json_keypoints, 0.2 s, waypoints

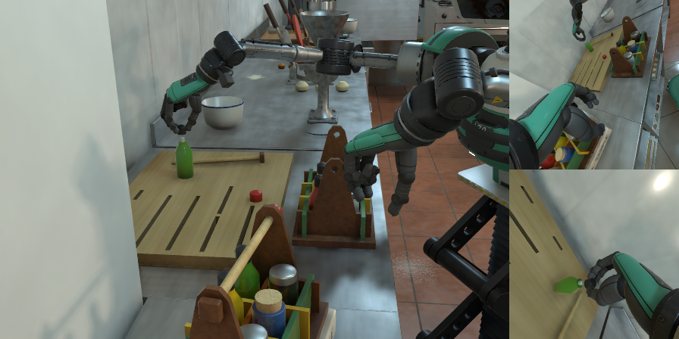R 681 -372 154, 3 -29 -96, 99 -12 7, 13, tips 14 33 124, 24 61 125, 6 62 125, -10 43 56, -22 42 50. L 520 279 212, 2 -7 -100, -32 94 -8, 40, tips 15 -19 124, 24 -75 126, 7 -75 125, -10 -41 66, -21 -39 59. Base. Camera 896 930 549, -27 -89 -36, -95 30 -3
{"right": {"points": [677.5, -337.3, 268.8, 665.1, -370.0, 152.8, 697.9, -373.8, 155.1], "thumb": [14.5, 33.5, 123.8], "index": [24.0, 61.4, 124.8], "middle": [6.3, 61.6, 124.8], "ring": [-9.8, 43.3, 55.6], "little": [-21.9, 41.5, 50.4]}, "left": {"points": [516.8, 287.6, 332.1, 510.0, 307.5, 210.1, 529.4, 250.6, 214.7], "thumb": [15.1, -19.4, 124.1], "index": [23.5, -74.5, 125.6], "middle": [6.7, -74.8, 125.3], "ring": [-10.0, -40.6, 65.8], "little": [-21.4, -38.7, 59.2]}, "base": [0.0, 0.0, 0.000]}

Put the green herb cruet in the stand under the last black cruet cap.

{"right": {"points": [677.7, -331.0, 266.3, 671.8, -364.4, 150.8, 691.6, -366.7, 152.2], "thumb": [16.5, 53.7, 116.6], "index": [22.2, 51.8, 121.6], "middle": [5.6, 51.5, 120.6], "ring": [-9.9, 42.9, 55.6], "little": [-21.4, 41.1, 50.9]}, "left": {"points": [516.7, 287.6, 332.3, 509.9, 307.5, 210.3, 529.4, 250.5, 214.9], "thumb": [15.2, -19.2, 124.1], "index": [23.5, -74.4, 125.2], "middle": [6.7, -74.9, 125.2], "little": [-21.2, -38.6, 59.2]}, "base": [0.0, -0.1, 0.000]}
